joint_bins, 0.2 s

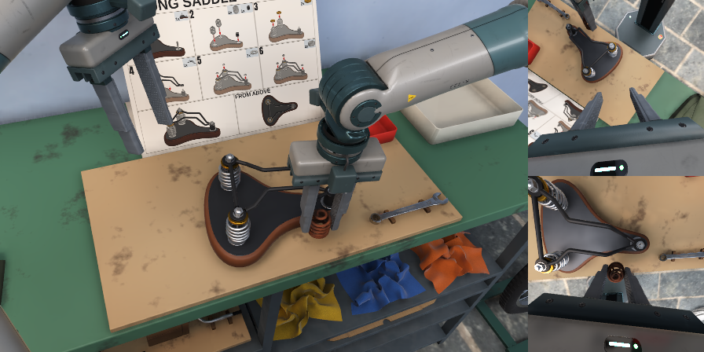R joints 119 28 -109 120 -70 74 98, 484 -93 81, 0 0 -100, -23 -97 0, 38. L joints 107 27 -85 74 118 -105 -85, 638 140 212, -20 -18 -96, -68 74 0, 64. Torso joints 590. Base. Camera 109 207 676, 61 -31 -73, -38 -92 8

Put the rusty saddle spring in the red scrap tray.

136 134 135 116 140 142 110 55 128 128 128 127 128 128 128 128 128 128 128 128
